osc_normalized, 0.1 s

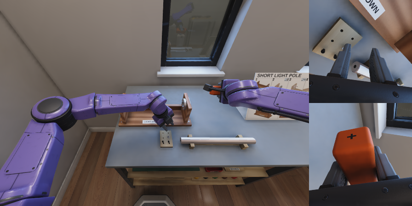R 559 -324 267, 79 -26 -55, 57 0 82, 46. L 480 -76 80, 5 -34 -94, 58 -76 30, 36. Base. Head 0 45. Camera 132 0 605, 71 0 -71, 0 -100 0

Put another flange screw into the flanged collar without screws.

[0.000, 0.000, 0.000, 0.000, 0.000, 0.000, 0.23, -0.047, 0.022, -0.010, 0.086, -0.048, -0.061, 0.23, 0.000, 0.000, 0.000, 0.000, 0.000]
